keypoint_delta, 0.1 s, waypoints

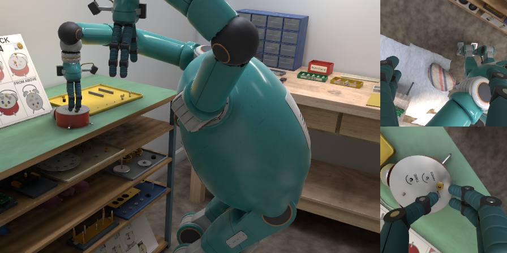R -358 477 1397, 0 100 1, 41 1 -91, 14, tips 0 -16 145, 12 15 147, -12 15 147. L -130 231 991, 0 100 0, 11 0 99, 126, tips 0 75 145, 12 -74 147, -12 -74 147. Base. Camera 559, 2 36 93, 100 -6 0

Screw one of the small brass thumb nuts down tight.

R504500498484500493516500506t500500500i500500500m500500500 L500500500 B500500500
